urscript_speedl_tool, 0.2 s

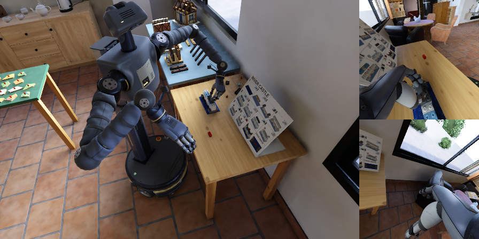R -56 655 496, 0 100 0, 90 0 -44, 96, tips 15 -12 123, 21 106 124, 4 106 125, -13 107 122, -28 104 102. L 141 979 1106, -48 87 -13, -26 1 97, 22, tips 15 -30 123, 24 -68 124, 6 -65 123, -10 -40 62, -21 -40 56. Base. Camera 1075, -6 73 68, 100 8 0

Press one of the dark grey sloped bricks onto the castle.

speedl(in_tool([0.000, 0.000, 0.000, 0.00, 0.00, 0.00]), a=5) # right
rq_move(0) # right
set_thumb([0.000, 0.000, 0.000]) # right
set_index([0.000, 0.000, 0.000]) # right
set_middle([0.000, 0.000, 0.000]) # right
set_ring([0.000, 0.000, 0.000]) # right
set_little([0.000, 0.000, 0.000]) # right
speedl(in_tool([0.016, 0.002, -0.030, -0.01, -0.10, -0.01]), a=5) # left
rq_move(167) # left
set_thumb([-0.001, 0.042, 0.011]) # left
set_index([0.002, -0.029, 0.009]) # left
set_middle([0.000, -0.024, 0.007]) # left
set_ring([0.000, 0.000, 0.022]) # left
set_little([-0.002, 0.001, 0.018]) # left
set_base([0.000, 0.000, 0.00])
